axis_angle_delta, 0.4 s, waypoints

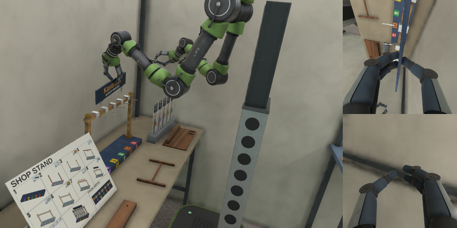R 602 -406 489, 94 15 -31, 25 33 91, 13, tips 0 -16 146, 12 15 147, -12 15 147. L 600 143 445, -3 -29 -96, 99 13 -7, 1, tips 0 10 145, 12 -7 147, -12 -8 146. Base. Camera -123 1290 794, 30 -88 -36, -93 -36 10

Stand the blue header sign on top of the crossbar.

right position: 0.0 0.0 0.0; rotation: -0.93 -0.21 0.32 0.1; gripper: 1.4; thumb: 0.0 0.0 0.0; index: 0.0 0.0 0.0; middle: 0.0 0.0 0.0
left position: -0.2 -0.3 -2.6; rotation: 0.57 -0.06 -0.82 7.9; gripper: 0.0; thumb: 0.0 -1.3 -0.6; index: 0.0 1.2 -0.5; middle: 0.0 1.3 -0.6
base: 0.0 0.0 0.0
